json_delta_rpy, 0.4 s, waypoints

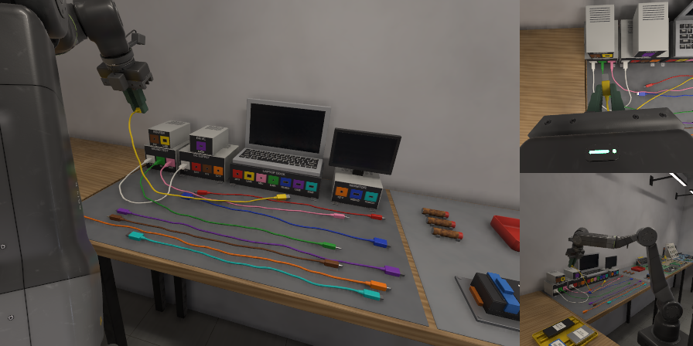R 503 436 233, 40 15 -90, 35 -94 0, 14. Base. Camera 27 -227 392, 79 46 -40, 53 -85 6

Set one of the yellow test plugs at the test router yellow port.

{"arm": {"position": {"x": 35.7, "y": 11.0, "z": -87.1}, "rotation": {"roll": 0.1, "pitch": 0.0, "yaw": -0.3}, "grip": 0.00}, "base": {"forward": -0.1, "left": -0.2, "turn_left": 0.0}}
